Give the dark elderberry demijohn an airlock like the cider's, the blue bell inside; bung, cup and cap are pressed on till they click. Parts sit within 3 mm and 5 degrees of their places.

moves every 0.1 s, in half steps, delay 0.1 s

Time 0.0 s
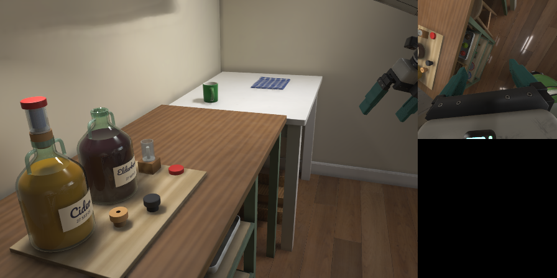C523 R595565440467586538594527521094e540479407

hold
B502498500
B506494500
B512488500
B518482500
B523477500
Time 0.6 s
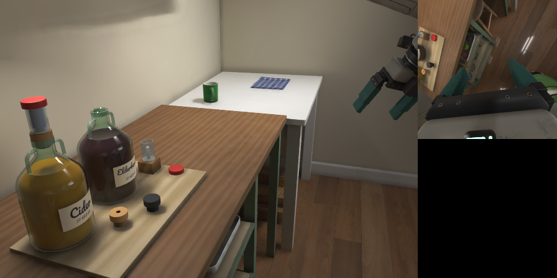C523 R591565444467586538594527521094e537479410

B527473500
B531469500
B535465500
B537463500
B537463500
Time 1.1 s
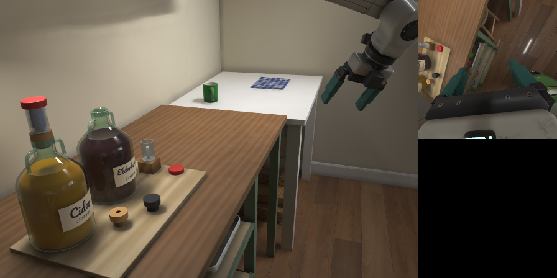C523 R578565464467586538594527521094e524479429

B537463501
B536464501
B534466500
B531469500
B527473500
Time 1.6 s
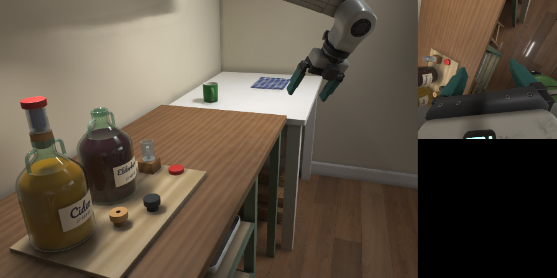C523 R561565487467586538594527521094e508479452

B522478500
B516483500
B510489500
B505495500
hold
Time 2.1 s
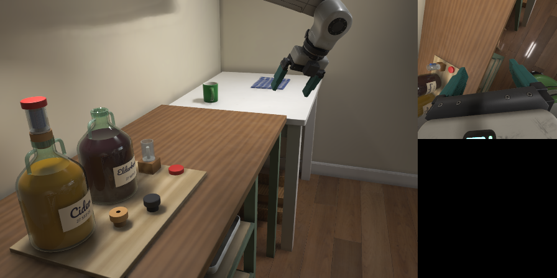C523 R554565498467586538594527521094e499479465

hold
hold
R479506485500500500468
R457512468500498500500
R433518452503492501500
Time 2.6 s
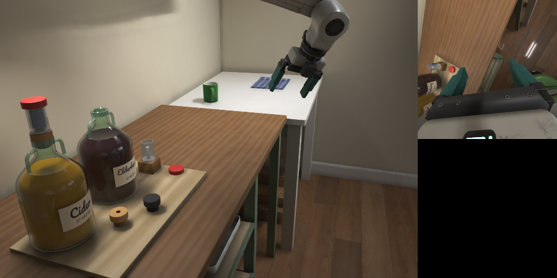C523 R550566496467586538594527521094e498479463

R420520442506484500500
R411522437509476501500
R409526436509472501500
R409526438512470502500
R409526438512466502500
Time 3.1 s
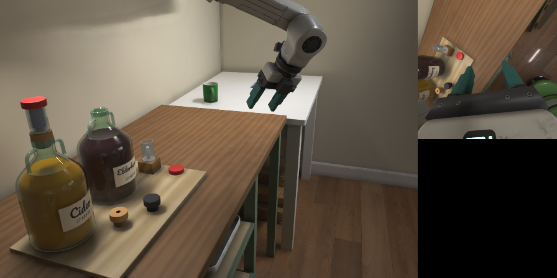C523 R528572480459583537588525541062e486478440

R412528439512464502500
R412528439512464502500
R415526440513464501500
R417526441513464501500
R417526441512464502500
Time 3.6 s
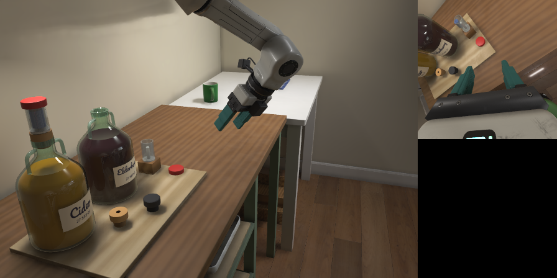C523 R505580464447579531569519570062e482480413

R417524441512466502500e511516402
R416524438513466501500e519520388
R413526436513464501500e521518400
R413526436512464502500e522514417
R413524436512466502500e532524411
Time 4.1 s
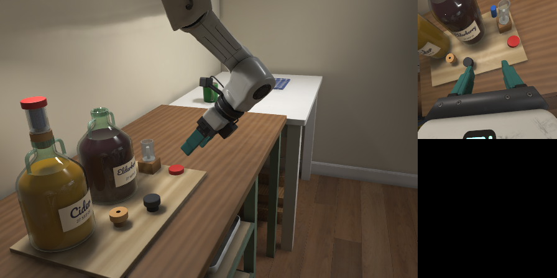C523 R482587447437575521542510590062e485484386

R412522435511468500500e535522416
R410522434511470500500e529512438
R410524435509474501500e519504462
R415524436507480501500e517502467
R422522442504488500500e524516460
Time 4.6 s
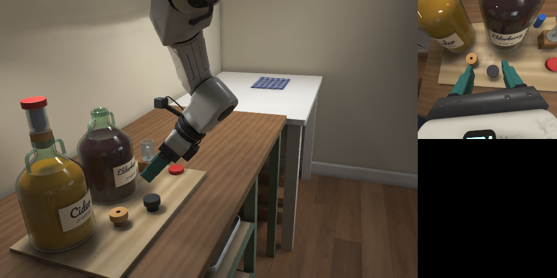C523 R458594429433574509516502599062e492488369

R429520449e521516467
R446520464e509506485
R467518479e502506499
R485510491e501506502
Re500500500
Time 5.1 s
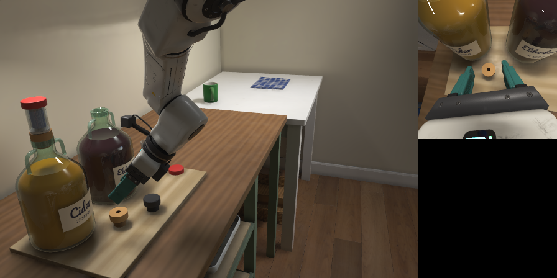C523 R443599419433573508512500599062e496491363

hold
hold
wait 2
R501500502e509512490
Re528536469
Re545554453
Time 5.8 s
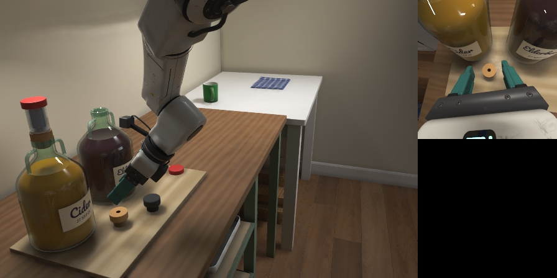C523 R443599419433573508512500599062e497492362

Re553562454
Re557566459
Re560568467
Re560568473
Re561570481
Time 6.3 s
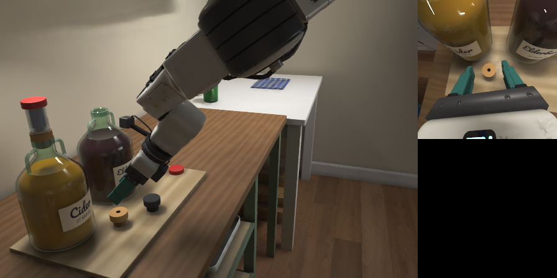C523 R443599419433574508512500599062e511508352

Re564574488
Re566574497
Re562568503
Re541544505
hold
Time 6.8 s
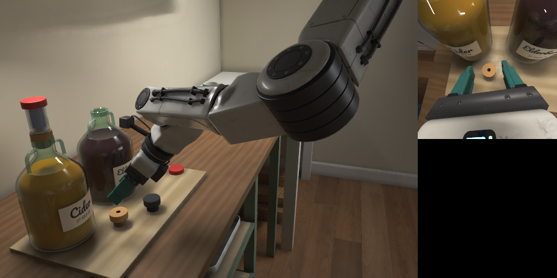C523 R443599419433574508512500599062e527527349

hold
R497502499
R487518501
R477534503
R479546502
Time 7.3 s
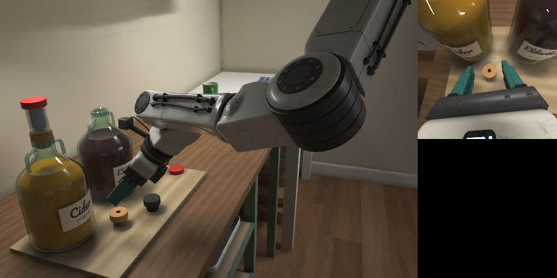C523 R442601419433573508512500599062e528529351

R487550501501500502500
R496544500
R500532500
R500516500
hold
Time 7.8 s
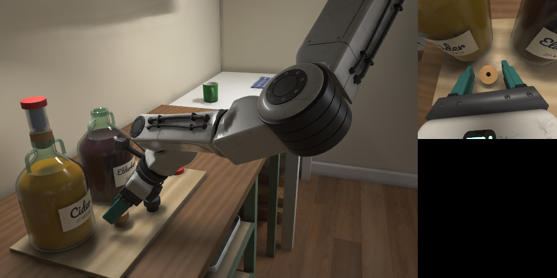C523 R439612419432573508512500599062e527533356

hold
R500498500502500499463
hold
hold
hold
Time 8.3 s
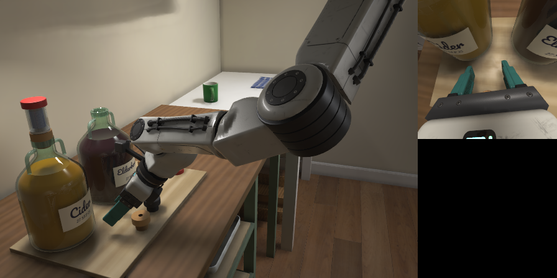C523 R438613419432573509512499599062e527533356

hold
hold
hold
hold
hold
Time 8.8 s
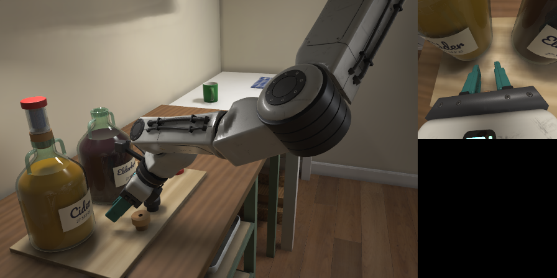C523 R438613419432573509512499599028e527533356

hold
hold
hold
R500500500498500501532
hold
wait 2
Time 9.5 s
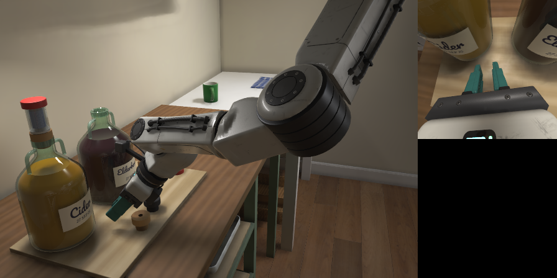C523 R438613419432573508512500599025e527533356

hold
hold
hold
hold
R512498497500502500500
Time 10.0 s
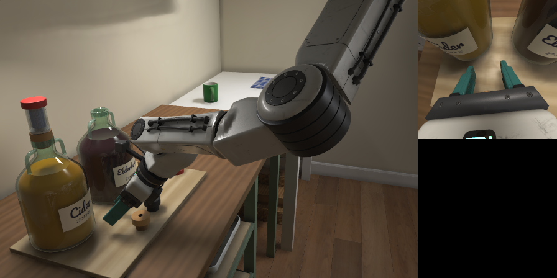C523 R438613419432573508512500599057e527533356

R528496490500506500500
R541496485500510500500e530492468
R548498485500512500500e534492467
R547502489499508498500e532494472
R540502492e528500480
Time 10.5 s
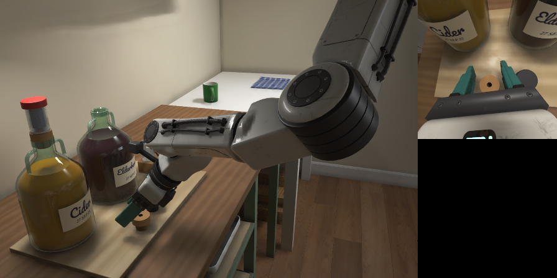C523 R449613416433573513520500598057e534532349

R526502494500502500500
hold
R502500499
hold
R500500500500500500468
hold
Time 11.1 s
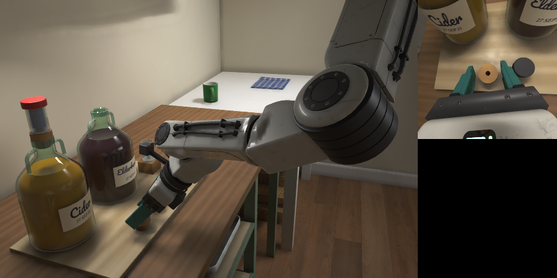C523 R452613415433573514521500598057e537532347

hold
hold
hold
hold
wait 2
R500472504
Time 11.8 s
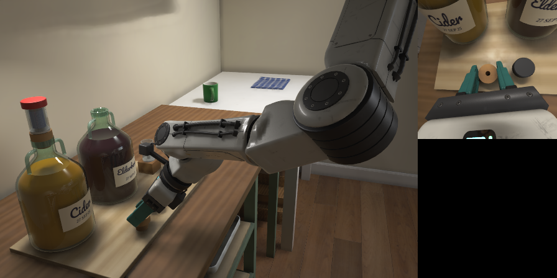C523 R452613415433573514521500598041e537532347

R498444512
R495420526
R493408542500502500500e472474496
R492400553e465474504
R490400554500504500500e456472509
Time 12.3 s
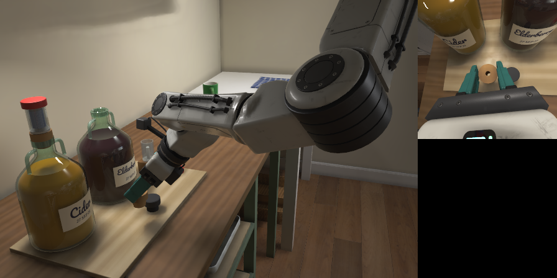C523 R451597421433573514521500598041e533527345

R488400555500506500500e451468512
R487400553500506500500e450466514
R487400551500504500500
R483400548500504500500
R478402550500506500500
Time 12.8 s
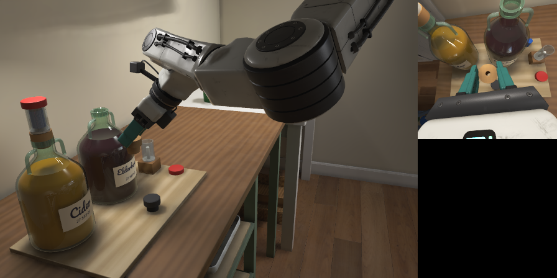C523 R448570435434573517525500597041e520518349

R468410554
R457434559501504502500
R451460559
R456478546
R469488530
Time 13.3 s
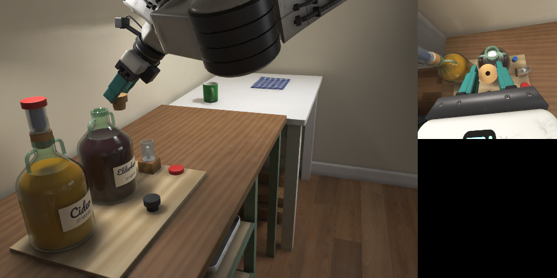C523 R437550451434573519529500596041e502506362

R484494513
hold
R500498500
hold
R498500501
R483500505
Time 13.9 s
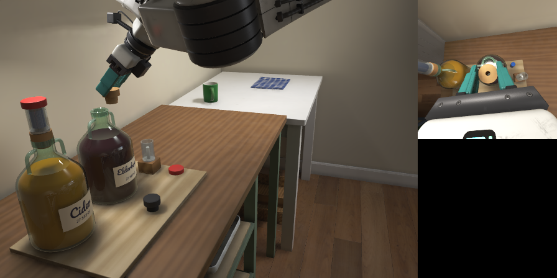C523 R434549454434573520529500596041e500506364

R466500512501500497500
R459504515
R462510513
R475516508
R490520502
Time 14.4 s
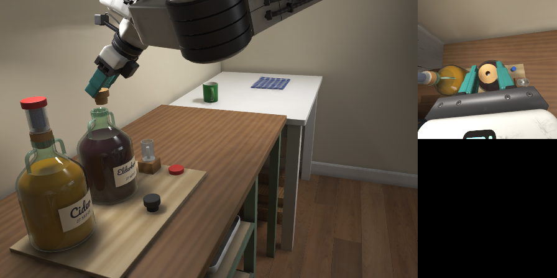C523 R426550456435574520529500596041e497505368

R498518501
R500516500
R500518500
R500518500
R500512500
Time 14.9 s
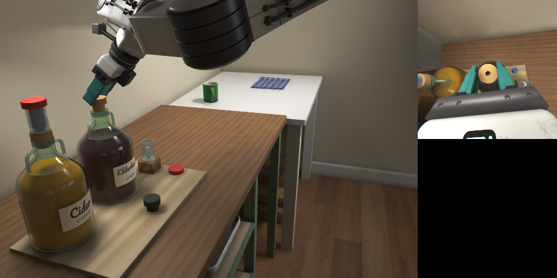C523 R424555456435573520529500596041e498507369

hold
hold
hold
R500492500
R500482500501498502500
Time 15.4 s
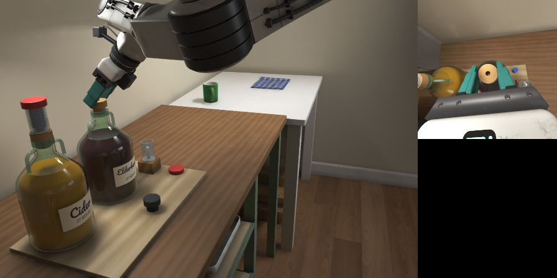C523 R424556457435573520529499596041e498508370

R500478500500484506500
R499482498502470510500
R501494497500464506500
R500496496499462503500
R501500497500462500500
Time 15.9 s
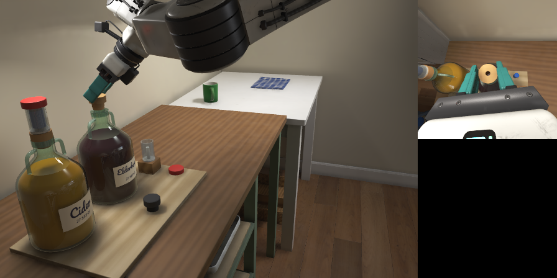C523 R424553456429570508511499599041e496509373

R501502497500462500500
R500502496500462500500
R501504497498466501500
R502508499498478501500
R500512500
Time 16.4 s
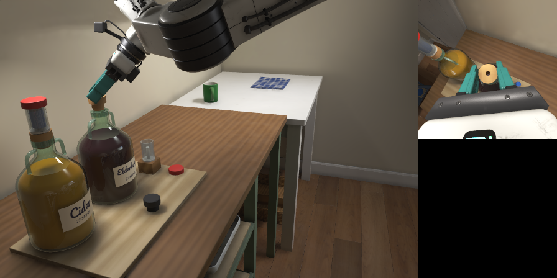C523 R424554455431570484477500597041e492511385

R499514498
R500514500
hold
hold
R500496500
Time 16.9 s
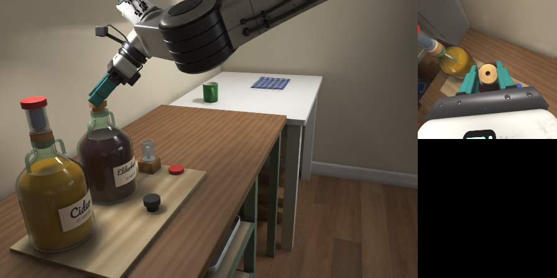C523 R424556455431569481473500596041e492512387

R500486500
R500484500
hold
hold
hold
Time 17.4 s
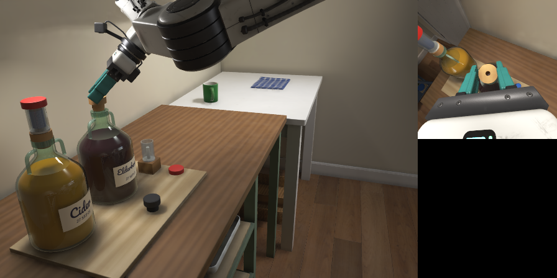C523 R424554455431570481474500596041e492511387

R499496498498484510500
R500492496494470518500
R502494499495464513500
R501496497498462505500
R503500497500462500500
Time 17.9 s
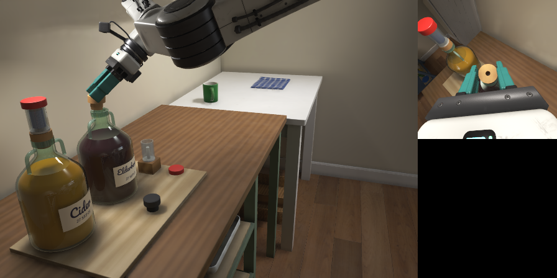C523 R424553454431564465454500589041e490511394

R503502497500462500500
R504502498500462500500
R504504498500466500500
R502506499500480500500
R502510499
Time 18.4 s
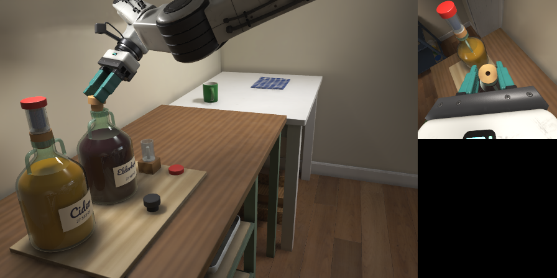C523 R425554454447564444428500569041e489511408

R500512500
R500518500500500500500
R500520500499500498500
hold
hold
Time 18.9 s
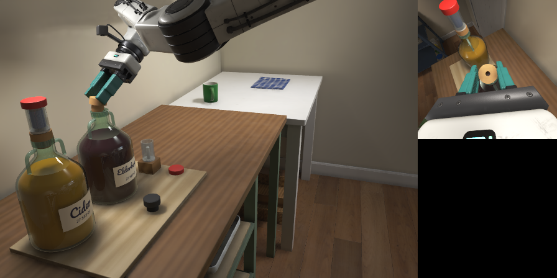C523 R426555454447563443426499568041e489512411

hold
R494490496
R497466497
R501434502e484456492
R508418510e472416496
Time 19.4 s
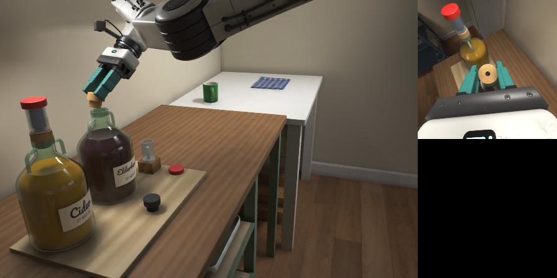C523 R425550454447564443427500568041e488510410

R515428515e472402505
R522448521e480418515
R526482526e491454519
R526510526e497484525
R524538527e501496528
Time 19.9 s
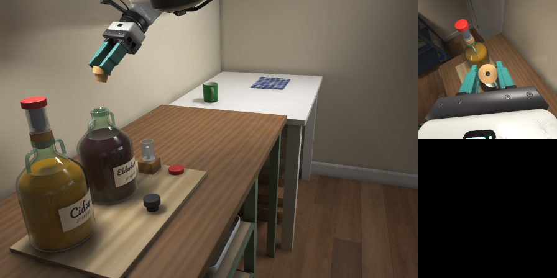C523 R430538459447563443427500568041e483491412

R520554522e501496528
R512548512e500494522
R506534504e500494515
R502516499e500494504
R500506500
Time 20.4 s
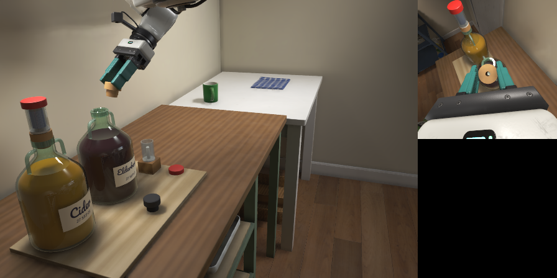C523 R433549463447563443427500568040e483490418

hold
hold
R495500493506500493500
R488502486511500489500
R483502481514500488500
R487504484516500487500
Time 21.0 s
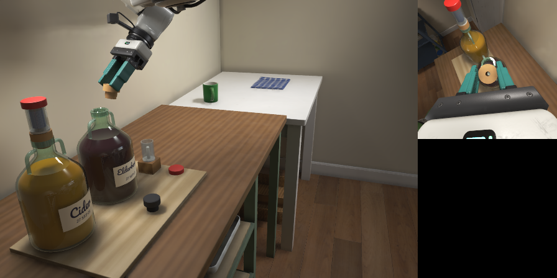C523 R432549461450568446427500568040e483490415

R488504486515500485500
R488504486515500485500
R483504479514500488500
R479506476512500488500
R481512480508500492500
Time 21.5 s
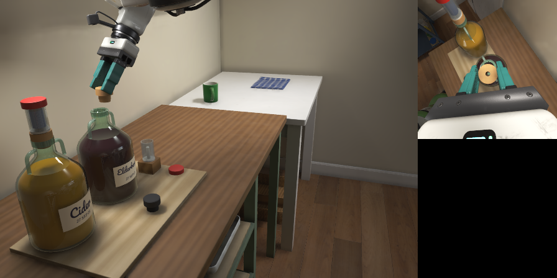C523 R428550457460580456427500568040e483491406

R488516486
R494518492
R497518497
R501520502
R503518501
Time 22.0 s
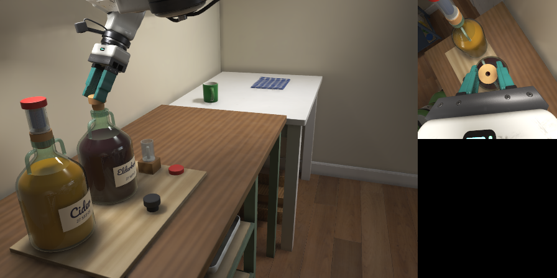C523 R425555453462583459427500568040e483493404

R500512500
R500504500
hold
hold
R500506500
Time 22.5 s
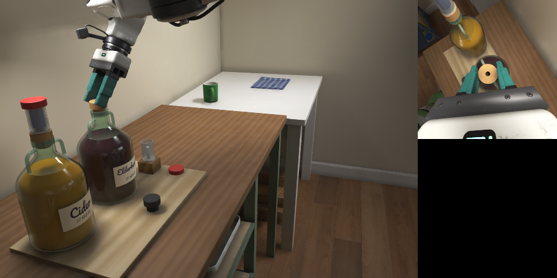C523 R425558454462583459427500568040e484495404

R500514500
R500514500
R500508500500504500500
R500506500500516500500
R498506501500530500500
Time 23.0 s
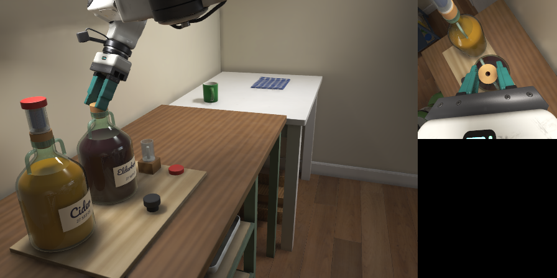C523 R425560454461583460428500570040e484496405

R498506501500536500500e502494462
R496506502501538502500
R498506501500538500500
R498506501500540500500
R498506501500540500500
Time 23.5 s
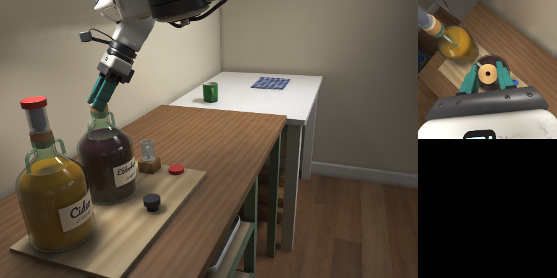C523 R425560455450583475455500589040e485494395

R498506501499538498500
R499506503499538498500
R499506503499538498500
R499506503499538498500
R499506503499538498500
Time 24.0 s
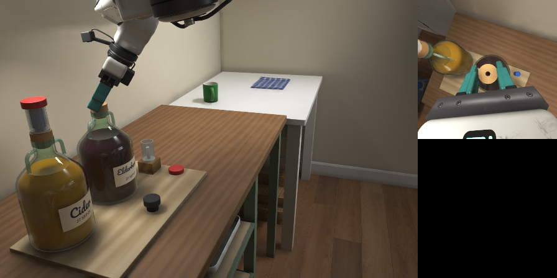C523 R424560455444583494489500599040e487494385

R502506504500540500500e510492466
R501506502500540500500
R501506502499538498500
R500500500500498500500
hold
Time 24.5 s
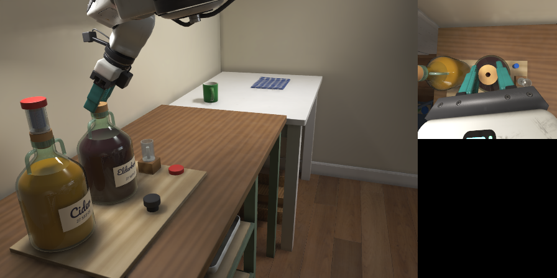C523 R424560456445583511518499598040e490492377

hold
hold
hold
R502498499
R502496499
hold
hold
R500498500500500500500
hold
hold
hold
R502498499500500500516
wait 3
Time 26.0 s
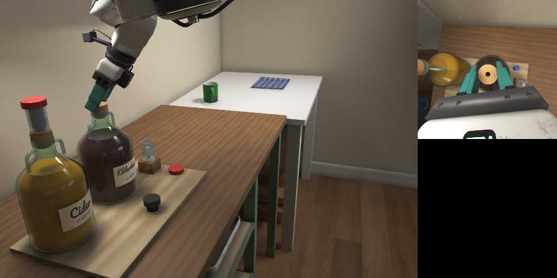C523 R424560456444583506510500599039e489492378

hold
hold
R500500500
hold
R509494501500502500503
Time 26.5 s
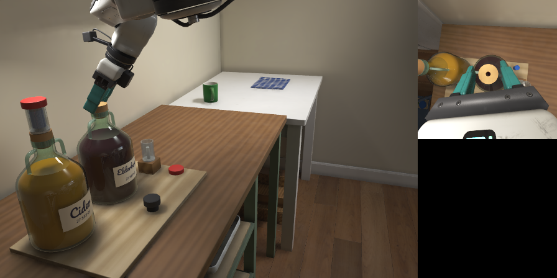C523 R424560456444583506510500599055e489492378

R530480499500504500500
R554474499501506502500
R577484507500510506500
R588504524501516508500
R584522545502520510500
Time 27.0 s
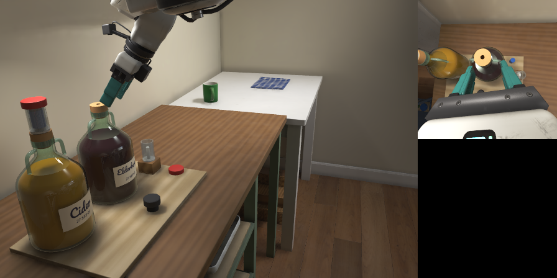C523 R437556457442581510517500599058e491491373

R571538566505522511500
R555548581505524511500
R538556586503524512500
R520564580502522510500
R507572564501518508500
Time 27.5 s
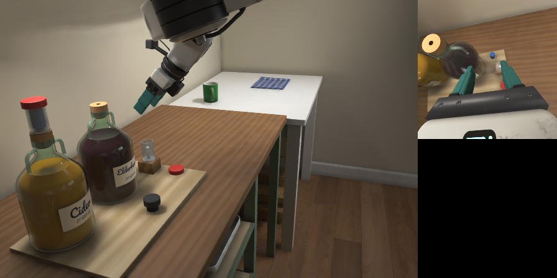C523 R452568477438574525537500593058e490500380

R496578543503514507500
R489574526502510506500
R488558514
R492538506
R494516500
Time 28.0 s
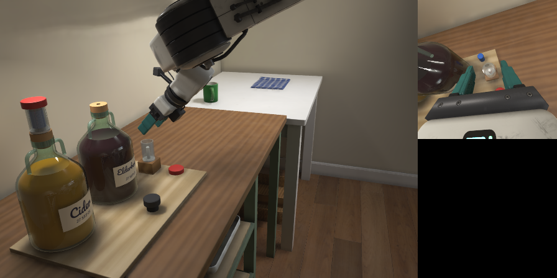C523 R451586486437571532546501589058e491511390

hold
hold
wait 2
R486514508502498499500
R474528515
R479538513
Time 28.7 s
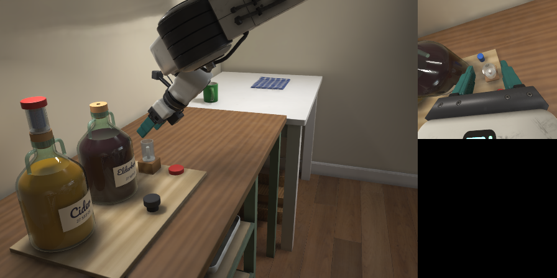C523 R449589486437571532545500589058e491513391

R491540504
R500542500
R500538500
R500534500
R502530499
